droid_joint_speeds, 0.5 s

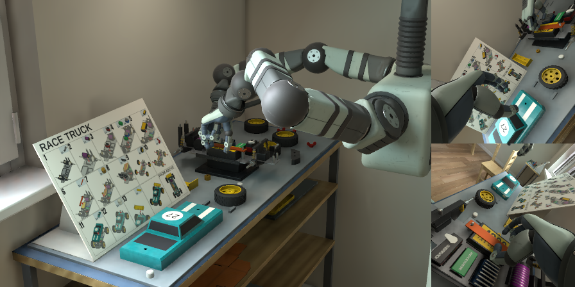R joints 104 -1 21 37 -39 -68 -40, 580 -12 115, -21 -7 -98, 4 100 -8, 14, tips 13 20 91, 14 56 91, 5 37 54, -8 36 48. L joints 143 65 61 129 70 0 -38, 444 261 211, 0 0 -100, -98 18 0, 41, tips 12 -13 104, 20 -66 105, 5 -66 105, -9 -33 55. Torso joints 676. Base. Camera -308 1563 772, 47 -81 -35, -87 -50 -1

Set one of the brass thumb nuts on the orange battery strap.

[0.04, 0.01, 0.10, -0.07, 0.05, -0.13, 0.01, 0.81, 0.000, 0.000, 0.000, 0.000, 0.000, 0.000, 0.000, 0.000, 0.012, 0.000, -0.004, 0.008, 0.00, 0.00, 0.00, 0.00, 0.00, 0.00, 0.00, 0.50, 0.000, 0.000, 0.000, 0.000, 0.000, 0.000, 0.000, 0.000, 0.000, 0.000, 0.000, 0.000, 0.000, 0.000, 0.000, 0.000]
